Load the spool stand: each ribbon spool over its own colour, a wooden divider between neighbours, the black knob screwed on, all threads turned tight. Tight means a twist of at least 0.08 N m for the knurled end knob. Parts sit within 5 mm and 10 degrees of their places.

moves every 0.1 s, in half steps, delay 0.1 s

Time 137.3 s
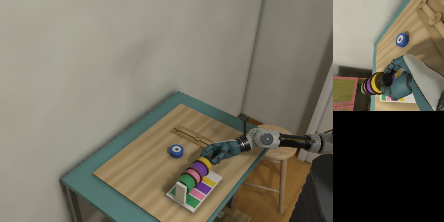C539 R540733469439500421429543555029t515525624i524569625m506568625r490540566l479539560e667717476

Rt502523493i499491498m499490496l501500497
Rt502521494m499491497r500500497
R498502500493500489500i499490498m500490497r500500497l501501497
R498504498474500466500t502519495i499491498m500491498r500500497
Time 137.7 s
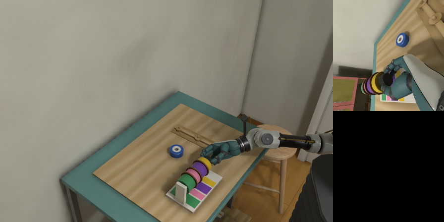C539 R540733468439500421429543555025t515527624i524568625m506567624r490540563l479539557e667717476

R498502498460500448500t502517495i499492498m500493498r500500497l500500498
R498502498449500435500t502514497i499494499m500495499r500500497l500500498
R498504498440500422500t502511497i499496499m500496498l500500498
R498504498430500411500t502510498m500497499r499501498l500501498
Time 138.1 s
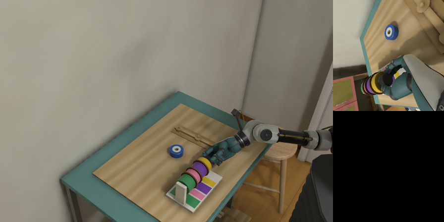C539 R540733468438500421448575540025t514527624i524568625m506567625r491540559l479540554e663716480

R498504498428498407500t502508498i499497499l500501498
R498504498426498405500m500498499r500501498
R498504498426498403500r500501499l500501499
R498504498426498405500t502512497m500497499r500501499l500501499
